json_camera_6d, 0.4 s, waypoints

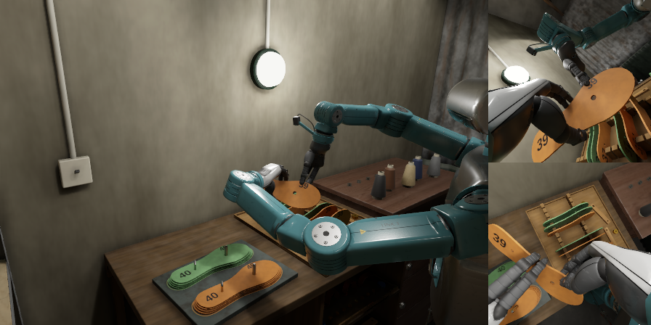R 183 61 1058, -46 84 -28, 31 45 84, 0, tips 15 38 124, 24 53 126, 6 53 125. L 107 80 1065, 33 51 79, -43 83 -36, 59, tips 15 -9 125, 24 -85 126, 7 -81 125. Base. Camera 614, 0 -95 -30
{"right": {"position": [0.183, 0.061, 1.058], "rotation": [-0.831, -0.303, 0.467, 0.309, 0.447, 0.839], "gripper": 0.000, "thumb": [0.015, 0.038, 0.124], "index": [0.024, 0.053, 0.126], "middle": [0.006, 0.053, 0.125]}, "left": {"position": [0.107, 0.080, 1.065], "rotation": [0.842, 0.223, -0.492, -0.430, 0.828, -0.360], "gripper": 0.059, "thumb": [0.015, -0.009, 0.125], "index": [0.024, -0.085, 0.126], "middle": [0.007, -0.081, 0.125]}, "base": [0.000, 0.000, 0.000]}

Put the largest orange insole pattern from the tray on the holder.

{"right": {"position": [0.183, 0.059, 1.058], "rotation": [-0.831, -0.303, 0.467, 0.308, 0.448, 0.839], "gripper": 0.006, "thumb": [0.015, 0.035, 0.124], "index": [0.024, 0.057, 0.126], "middle": [0.007, 0.057, 0.125]}, "left": {"position": [0.107, 0.078, 1.065], "rotation": [0.841, 0.223, -0.492, -0.430, 0.828, -0.359], "gripper": 0.044, "thumb": [0.017, -0.026, 0.123], "index": [0.024, -0.077, 0.125], "middle": [0.007, -0.073, 0.124]}, "base": [0.000, 0.000, 0.000]}
